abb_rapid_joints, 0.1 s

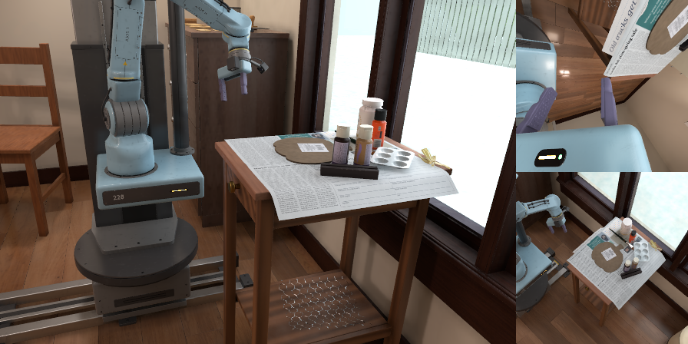R joints -13 5 74 121 -59 75 142, 191 334 590, 48 -3 -88, 74 56 38, 72. Torso joints 222. Base. Camera 1359 -32 833, -87 32 -38, 33 94 3
MoveAbsJ [-13.0,5.0,74.3,121.1,-58.8,75.2,141.5], vmax, fine, tool0;
g_MoveTo 72.0;
Set_torso [221.6];
Set_base [0.0,0.0,0.0];

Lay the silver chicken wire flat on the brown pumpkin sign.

MoveAbsJ [-25.1,13.6,70.2,119.9,-70.2,82.6,144.2], vmax, fine, tool0;
Set_base [0.1,0.1,0.0];
